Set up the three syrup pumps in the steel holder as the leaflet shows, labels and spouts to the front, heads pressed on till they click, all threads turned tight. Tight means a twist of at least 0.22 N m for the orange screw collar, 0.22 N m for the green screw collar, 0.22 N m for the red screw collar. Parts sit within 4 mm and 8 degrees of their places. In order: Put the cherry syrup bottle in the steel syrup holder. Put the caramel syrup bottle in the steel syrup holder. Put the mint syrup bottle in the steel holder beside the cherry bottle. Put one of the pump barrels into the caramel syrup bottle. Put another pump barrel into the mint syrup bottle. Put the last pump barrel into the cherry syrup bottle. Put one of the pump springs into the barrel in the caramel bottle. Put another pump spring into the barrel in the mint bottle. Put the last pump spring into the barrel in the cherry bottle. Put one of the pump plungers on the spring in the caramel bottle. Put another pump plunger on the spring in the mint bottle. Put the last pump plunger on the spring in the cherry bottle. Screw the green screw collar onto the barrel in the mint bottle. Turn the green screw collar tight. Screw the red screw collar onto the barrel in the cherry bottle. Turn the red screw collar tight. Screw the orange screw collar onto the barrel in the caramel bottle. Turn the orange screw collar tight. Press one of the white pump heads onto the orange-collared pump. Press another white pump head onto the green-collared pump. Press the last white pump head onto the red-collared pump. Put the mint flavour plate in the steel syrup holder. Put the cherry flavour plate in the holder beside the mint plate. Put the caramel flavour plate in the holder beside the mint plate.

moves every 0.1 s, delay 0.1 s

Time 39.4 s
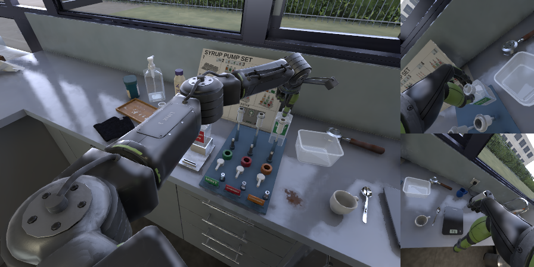C541 R625551303500600500574500567096t515488623i521606624m504606625r487607622l472604602e615542221 L581605403500600500453500411023t514473625i524435626m506435625r490460566l478461559e501557344 E548541

L499498499t504469488i497517495m499514494
L499489499t504467487i497518494m499514494r500500497l501500497
L497480499t505467486i497519493m500514494r500500497l501500498
L489473502l500500498
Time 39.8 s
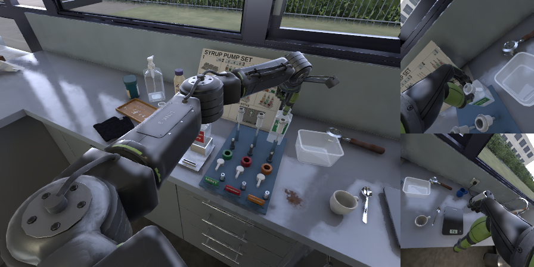C541 R625552303500600500574500567096t515488623i521606624m504606625r487607622l472604602e614542221 L581601403500600500453500412020t514471624i524436626m506437624r490460562l479461556e501555344 E548541

L478473507t504470488i497518493m500513495r500500497l500500498
L466480513t504472489i497517494m499512495l500500498
L457491517t504473490i497516494m499511495r500499497l500499498e467498511
L452496520t504475491i497515495m500510496l500499498e463498510
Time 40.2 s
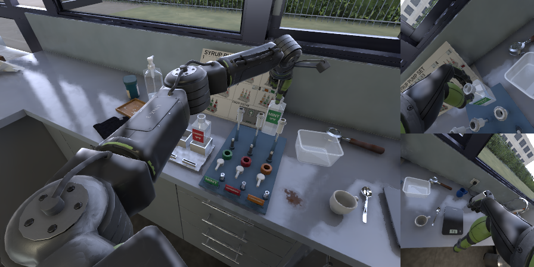C541 R625551303500600500574500567096t515488623i521606624m504606625r487607622l472604602e614542221 L568594409500600500454500411020t514471624i524436626m505437624r490460559l479460553e489552349 E548541

L452495520t504476491r500499498
L452494518t504477492l500499499
L451496515500500500500i498515495m500509496r499499499l500499499
L450495512r499499499
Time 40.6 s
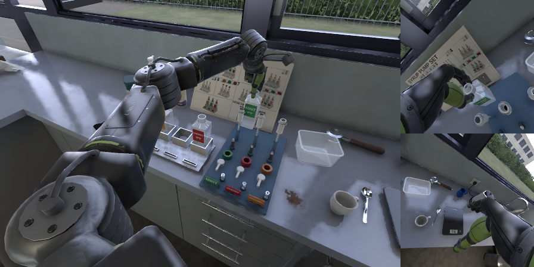C541 R625552303500600500574500567096t515488623i521606624m504606625r487607622l472604602e615542221 L547593417500600500454500411020t515471624i524436626m506436625r490459557l478459552e472553351 E548541

L450495510
L448495507r500499499
L449496504
L448495501
